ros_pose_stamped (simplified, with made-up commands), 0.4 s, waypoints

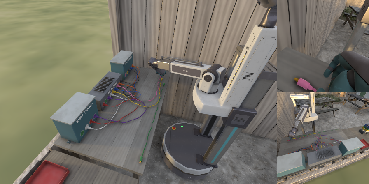R 443 -397 43, 3 -41 -91, -99 10 -8, 11, tips 17 27 103, 18 68 105, 7 37 86, -8 32 78, -18 32 70. Base. Camera 410 1046 902, 15 -77 -62, -98 -21 2
pose: {position: {x: 0.4435, y: -0.3969, z: 0.0426}, orientation: {x: 0.650, y: -0.730, z: 0.167, w: 0.129}}
gripper: {position: 0.0109}
thumb: {thumb_x: 0.0174, thumb_y: 0.0266, thumb_z: 0.1034}
index: {index_x: 0.0176, index_y: 0.0683, index_z: 0.1051}
middle: {middle_x: 0.0065, middle_y: 0.0367, middle_z: 0.0864}
ring: {ring_x: -0.0084, ring_y: 0.0315, ring_z: 0.0784}
little: {little_x: -0.0180, little_y: 0.0321, little_z: 0.0701}
base: {forward: 0.0000, left: 0.0000, turn_left: 0.000}

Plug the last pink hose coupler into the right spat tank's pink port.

pose: {position: {x: 0.4406, y: -0.4266, z: 0.0142}, orientation: {x: 0.644, y: -0.735, z: 0.169, w: 0.133}}
gripper: {position: 0.0106}
thumb: {thumb_x: 0.0167, thumb_y: 0.0274, thumb_z: 0.1032}
index: {index_x: 0.0175, index_y: 0.0682, index_z: 0.1051}
middle: {middle_x: 0.0065, middle_y: 0.0364, middle_z: 0.0860}
ring: {ring_x: -0.0092, ring_y: 0.0318, ring_z: 0.0772}
little: {little_x: -0.0182, little_y: 0.0321, little_z: 0.0698}
